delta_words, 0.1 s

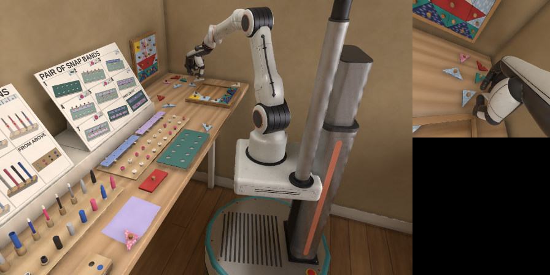R -68 589 1575, -3 100 1, -69 -3 72, 5, tips 24 47 154, 25 86 157, 9 62 105, -14 57 94, -30 56 85. Base. Camera 640, 0 54 84, 100 0 0

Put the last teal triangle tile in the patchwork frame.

R left 22 up 1 away 26 tipaway 1 cw 9t500500500i500500500m500500500r500500500l500500500 B500500500
